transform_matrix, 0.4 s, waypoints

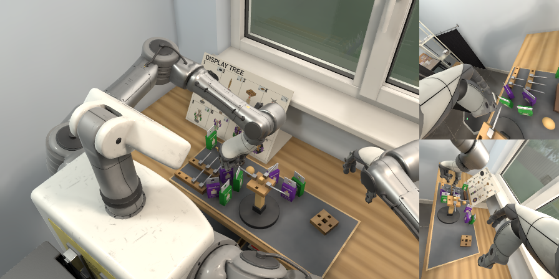R 568 -243 353, 0 0 -100, 64 77 0, 81, tips 11 2 134, 26 100 135, 7 100 135, -11 44 71. L 516 119 222, 14 4 -99, 78 -62 8, 10, tips 16 -32 134, 16 -69 136, 7 -47 77, -11 -44 71. Base. Camera -141 -380 1192, 51 47 -72, 63 -77 -5
right matrix: -0.770 0.639 0.001 0.568 0.639 0.770 0.003 -0.243 0.001 0.003 -1.000 0.353; gripper: 0.081; thumb: 0.011 0.002 0.134; index: 0.026 0.100 0.135; middle: 0.007 0.100 0.135; ring: -0.011 0.044 0.071
left matrix: 0.614 0.778 0.138 0.516 0.781 -0.623 0.038 0.119 0.115 0.084 -0.990 0.222; gripper: 0.010; thumb: 0.016 -0.032 0.134; index: 0.016 -0.069 0.136; middle: 0.007 -0.047 0.077; ring: -0.011 -0.044 0.071
base: 0.000 0.000 0.000

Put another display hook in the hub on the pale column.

right matrix: -0.770 0.639 0.001 0.568 0.639 0.770 0.001 -0.243 0.000 0.002 -1.000 0.352; gripper: 0.082; thumb: 0.011 0.001 0.133; ring: -0.011 0.044 0.070
left matrix: 0.885 0.399 0.240 0.500 0.401 -0.915 0.043 0.207 0.236 0.058 -0.970 0.168; gripper: 0.009; thumb: 0.016 -0.033 0.134; index: 0.016 -0.069 0.135; middle: 0.007 -0.047 0.080; ring: -0.011 -0.044 0.070
